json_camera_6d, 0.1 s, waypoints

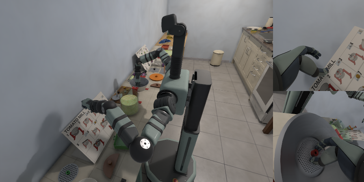R 29 -47 1396, 8 81 58, -9 58 -81, 30, tips 13 18 105, 20 60 106, 6 60 106, -8 35 53. L -293 105 814, -37 55 75, 73 67 -13, 44, tips 13 -11 104, 20 -68 105, 5 -68 105, -8 -34 55. Base. Camera 1629, -5 -82 -57
{"right": {"position": [0.029, -0.047, 1.396], "rotation": [0.992, -0.013, -0.122, -0.092, 0.583, -0.807], "gripper": 0.030, "thumb": [0.013, 0.018, 0.105], "index": [0.020, 0.060, 0.106], "middle": [0.006, 0.060, 0.106], "ring": [-0.008, 0.035, 0.053]}, "left": {"position": [-0.293, 0.105, 0.814], "rotation": [0.573, -0.497, 0.652, 0.732, 0.668, -0.134], "gripper": 0.044, "thumb": [0.013, -0.011, 0.104], "index": [0.020, -0.068, 0.105], "middle": [0.005, -0.068, 0.105], "ring": [-0.008, -0.034, 0.055]}, "base": [0.000, 0.000, 0.000]}

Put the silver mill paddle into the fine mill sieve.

{"right": {"position": [0.029, -0.047, 1.396], "rotation": [0.992, -0.013, -0.122, -0.092, 0.583, -0.807], "gripper": 0.030, "thumb": [0.013, 0.018, 0.105], "index": [0.020, 0.061, 0.106], "middle": [0.006, 0.060, 0.106], "ring": [-0.008, 0.034, 0.054]}, "left": {"position": [-0.293, 0.105, 0.814], "rotation": [0.573, -0.497, 0.652, 0.732, 0.668, -0.134], "gripper": 0.044, "thumb": [0.013, -0.011, 0.104], "index": [0.020, -0.068, 0.105], "middle": [0.005, -0.068, 0.105], "ring": [-0.008, -0.034, 0.055]}, "base": [0.000, 0.000, 0.000]}
